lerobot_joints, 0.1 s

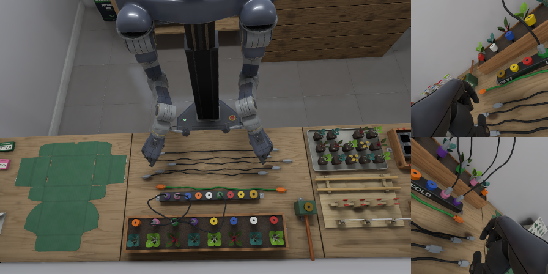R joints -9 1 -9 116 -35 -85 28, 434 -213 101, 5 -25 -97, 93 -34 13, 13, tips 17 27 107, 17 67 108, 7 43 74, -10 40 66, -21 39 59. L joints 3 4 -14 119 -26 -86 21, 445 230 128, 7 18 -98, -93 -34 -13, 13, tips 18 -27 106, 17 -67 108, 6 -43 74, -10 -40 66, -22 -39 60. Torso joints 658. Base. Camera 760 55 1143, -37 -4 -93, 2 100 -5
{"right_j1.pos": -9.0, "right_j2.pos": 0.5, "right_j3.pos": -8.8, "right_j4.pos": 115.9, "right_j5.pos": -34.7, "right_j6.pos": -84.6, "right_j7.pos": 27.7, "right_grip.pos": 14, "right_thumb_x.pos": 17.3, "right_thumb_y.pos": 27.2, "right_thumb_z.pos": 106.6, "right_index_x.pos": 17.2, "right_index_y.pos": 67.3, "right_index_z.pos": 107.9, "right_middle_x.pos": 6.6, "right_middle_y.pos": 43.3, "right_middle_z.pos": 73.8, "right_ring_x.pos": -9.9, "right_ring_y.pos": 40.4, "right_ring_z.pos": 66.2, "right_little_x.pos": -21.3, "right_little_y.pos": 39.1, "right_little_z.pos": 59.5, "left_j1.pos": 3.2, "left_j2.pos": 4.3, "left_j3.pos": -13.6, "left_j4.pos": 119.2, "left_j5.pos": -26.1, "left_j6.pos": -86.4, "left_j7.pos": 21.2, "left_grip.pos": 13, "left_thumb_x.pos": 17.5, "left_thumb_y.pos": -27.0, "left_thumb_z.pos": 106.2, "left_index_x.pos": 17.4, "left_index_y.pos": -66.6, "left_index_z.pos": 107.7, "left_middle_x.pos": 6.4, "left_middle_y.pos": -43.3, "left_middle_z.pos": 74.1, "left_ring_x.pos": -9.6, "left_ring_y.pos": -40.2, "left_ring_z.pos": 65.8, "left_little_x.pos": -21.5, "left_little_y.pos": -39.4, "left_little_z.pos": 59.6, "t1.pos": 658.1, "forward.pos": 0.0, "left.pos": 0.0, "turn_left.pos": 0.0}

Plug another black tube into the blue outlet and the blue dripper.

{"right_j1.pos": -10.5, "right_j2.pos": -0.1, "right_j3.pos": -10.3, "right_j4.pos": 115.3, "right_j5.pos": -38.6, "right_j6.pos": -86.3, "right_j7.pos": 22.9, "right_grip.pos": 14, "right_thumb_x.pos": 17.3, "right_thumb_y.pos": 27.2, "right_thumb_z.pos": 106.6, "right_index_x.pos": 17.2, "right_index_y.pos": 67.1, "right_index_z.pos": 107.9, "right_middle_x.pos": 6.6, "right_middle_y.pos": 43.3, "right_middle_z.pos": 74.0, "right_ring_x.pos": -9.9, "right_ring_y.pos": 40.4, "right_ring_z.pos": 66.2, "right_little_x.pos": -20.9, "right_little_y.pos": 39.1, "right_little_z.pos": 59.4, "left_j1.pos": 4.1, "left_j2.pos": 1.4, "left_j3.pos": -13.3, "left_j4.pos": 119.5, "left_j5.pos": -29.4, "left_j6.pos": -84.7, "left_j7.pos": 13.1, "left_grip.pos": 14, "left_thumb_x.pos": 17.2, "left_thumb_y.pos": -26.2, "left_thumb_z.pos": 106.5, "left_index_x.pos": 17.4, "left_index_y.pos": -66.5, "left_index_z.pos": 107.7, "left_middle_x.pos": 6.4, "left_middle_y.pos": -43.6, "left_middle_z.pos": 73.9, "left_ring_x.pos": -9.7, "left_ring_y.pos": -40.3, "left_ring_z.pos": 64.9, "left_little_x.pos": -21.1, "left_little_y.pos": -39.4, "left_little_z.pos": 59.2, "t1.pos": 658.1, "forward.pos": 0.0, "left.pos": 0.0, "turn_left.pos": 0.0}
